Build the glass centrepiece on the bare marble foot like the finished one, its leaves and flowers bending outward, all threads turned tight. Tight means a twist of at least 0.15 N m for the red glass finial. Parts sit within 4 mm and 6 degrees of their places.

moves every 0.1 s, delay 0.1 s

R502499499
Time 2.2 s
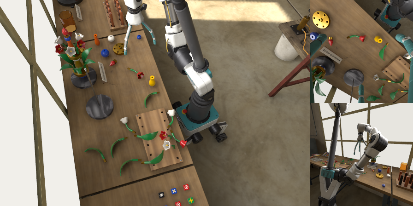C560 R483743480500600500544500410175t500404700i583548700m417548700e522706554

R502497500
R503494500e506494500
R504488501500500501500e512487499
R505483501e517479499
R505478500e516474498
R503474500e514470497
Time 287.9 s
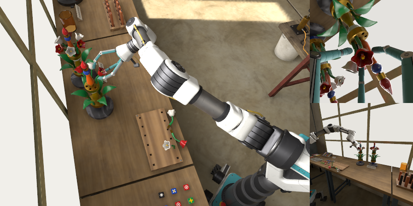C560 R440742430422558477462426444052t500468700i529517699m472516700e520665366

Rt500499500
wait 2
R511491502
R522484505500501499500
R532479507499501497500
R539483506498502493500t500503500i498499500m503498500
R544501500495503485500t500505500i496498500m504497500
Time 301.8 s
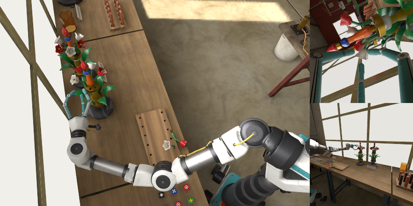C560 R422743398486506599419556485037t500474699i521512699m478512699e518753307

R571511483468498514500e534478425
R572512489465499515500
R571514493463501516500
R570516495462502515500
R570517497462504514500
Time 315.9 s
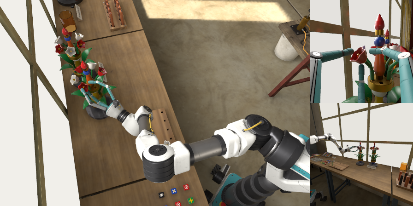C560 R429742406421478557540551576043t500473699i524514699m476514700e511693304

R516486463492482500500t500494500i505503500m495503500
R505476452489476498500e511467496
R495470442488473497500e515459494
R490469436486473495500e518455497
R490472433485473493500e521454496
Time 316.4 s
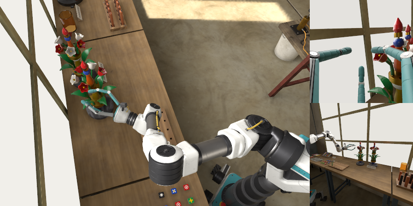C560 R431736385407485534519561577054t500467699i529517699m471517700e516682299

R494474432484473490500e524452500
R502477432483473487500e527449504
R510480432481473483500
R517486434480474479500
R522492437480475476500
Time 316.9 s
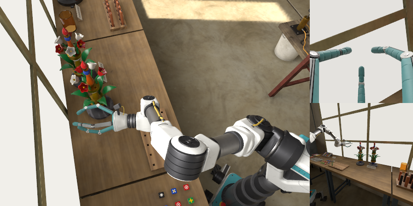C560 R429728354400507497503578563054t500467699i529517699m471517700e528660298

R527499443480477473500
R531504449481480470500
R535509456483483467500
R538513462485486465500
R541518469488489463500
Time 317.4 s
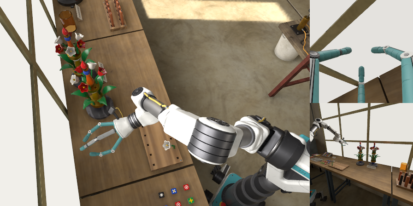C560 R440730330414536464519588543054t500467699i529517699m471517700e542641303

R543521476490492461500
R544525483492495460500
R545526489494498459500
R545529495497501459500
R546531501500503459500
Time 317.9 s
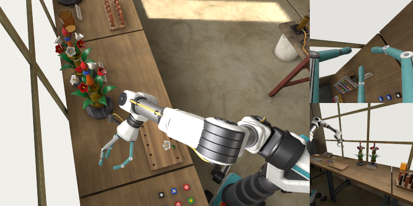C560 R460742319448568448560572534054t500467699i529517699m471517700e546638302

R545532506503505460500
R544533511506507460500
R543533516509508461500
R541534520511510462500e471541487
R539534523514511464500e471544488
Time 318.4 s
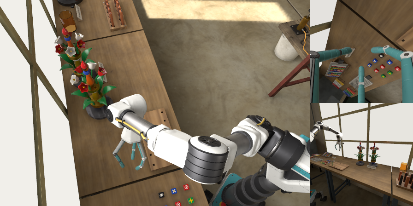C560 R483759323496589456594519529054t500467699i529517699m471517700e539650294

R537534526516512465500e470549489
R535533530519512467500e470555488
R533531533521513469500e471560490
R531527538524513471500e473563492
R528524540526513472500e475564496
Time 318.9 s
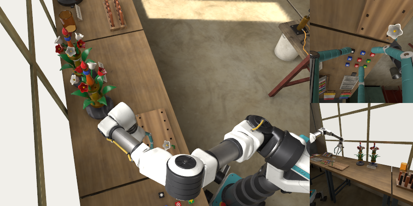C560 R501773336536590476593465509054t500467699i529517699m471517700e528670288

R526524539528513474500e478568497
R523527535529513476500e482569498
R522529527528511479500
R519528518525509483500
R514519510517506489500
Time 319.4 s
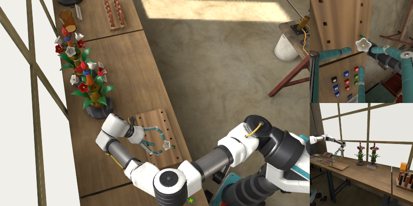C560 R512784353565576501573438472054t500467699i529517699m471517700e520697285

R508509504
hold
hold
hold
hold
hold
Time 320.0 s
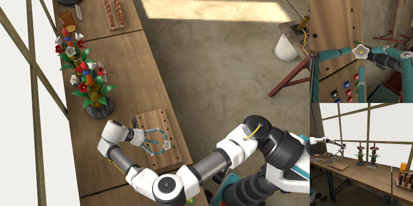C560 R515788355570571507568437462054t500467699i529517699m471517700e520708283

R508505501
R514512502500499501500e500505500
R519517503
R520518502
R519516502
R516514502
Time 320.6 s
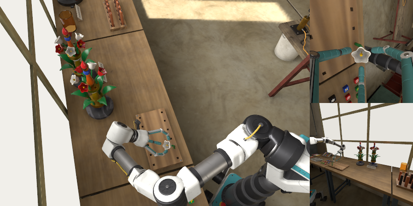C560 R520793355570571507568437463054t500467699i529517699m471517700e521710282

R511508501
hold
hold
Rt500502500i498499500m502498500
Rt500504500i496498500m504497500
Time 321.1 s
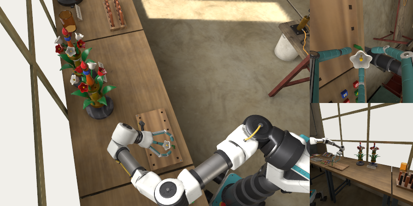C560 R524797356570571507568437463054t500467699i529517699m471517700e522712281

Rm504497500
Rt500504500i496498500m505498500
Rt500504500i496497500m505498500
Rt500504500m505498500
Rt500504500i496498500m504497500
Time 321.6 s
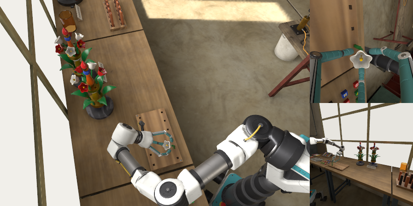C560 R524797356570571507568437463042t500472699i524514699m477514700e522712281

Rt500504500i496498500m504497500
Rt500504500i496498500m504497500
Rt500504500i497498500m504498500
Rt500504500i497498500m504498500
Rt500499500i496498500m501500500
Rt500503499i494496498m506496498
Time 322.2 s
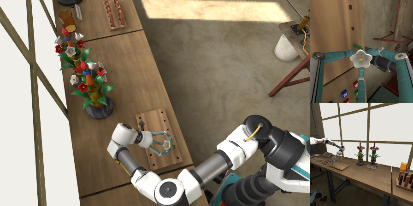C560 R524797356570571507568437463028t500479699i519511699m483510700e522712281

Rt500509497i488493496m513492495
Rt500510497
hold
hold
R501492500i489493496
R500485500t500509498
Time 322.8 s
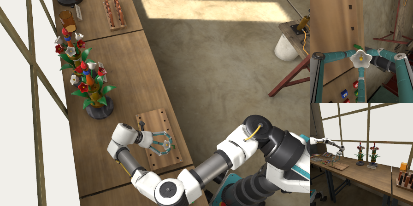C560 R524797356570571507568437463026t500479699i517510699m485509699e522712281

R500479500499499501500i488493496e499488501
R498476501498497502500t500510497m513492495e501483499
R492469506494489506500t500511497i487492495m514492495e500474500
R485463513490480509500t500512496i485491494m516491494e503464501
R475459521487472512500i484490494m516490494e502457505
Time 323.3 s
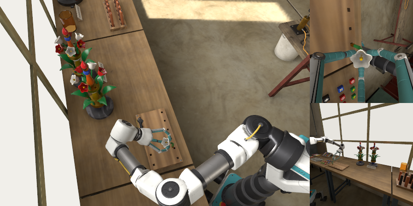C560 R521788357566575509573439470025t500480699i517510699m485509699e522706280

R468459528486467513500t500512496i485490494e500455511
R461460533487465514500t500512497e499454516
R458461536488463514500e498455521
R455461537490462513500e499457522
R454461537492461512500e500459524
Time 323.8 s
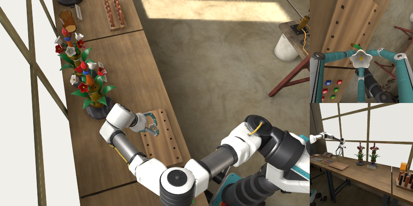C560 R504772370543588520586453521025t500480699i517510699m485508699e524686283

R452461537495461512500e501461525
R452462538497461512500e501463527
R451462538499460511500e502466527
R450462537502460510500e502468528
R450463536505460509500e502472528
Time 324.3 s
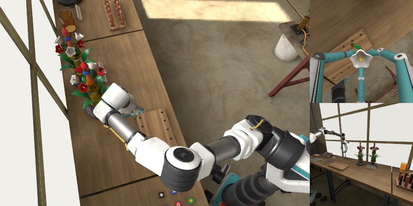C560 R481757387513595530565469569025t500480699i517510699m485508699e525668293

R449463535507460509500e500480525
R450464535510461509500e497488522
R450466534513461508500e497490522
R452468533516462507500e498488523
R455471531518464506500e499488524
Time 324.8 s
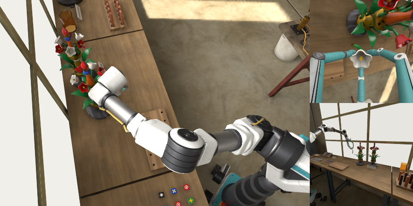C560 R456742402481590540521464591025t500480699i517510699m485508699e526659303

R463479527519468505500e495497518
R471487521518474504500e494502512
R483494513513483502500e493505507
Ri485489494m516491494
R500498502
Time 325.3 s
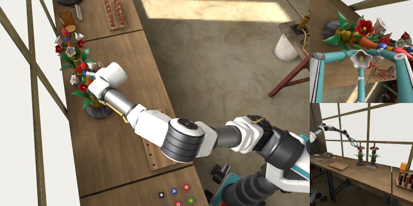C560 R441734413459578548488443582025t500480699i517510699m485508699e526655309

hold
hold
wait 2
R499503503500500501500
R496508506501500502500
R496508506
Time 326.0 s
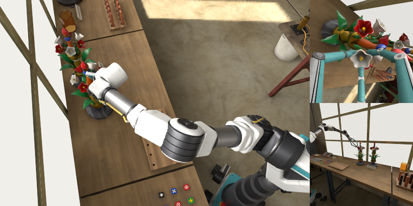C560 R440735413458577548488443581025t500480699i517510699m485508699e526655309

hold
hold
hold
R502498500
hold
hold
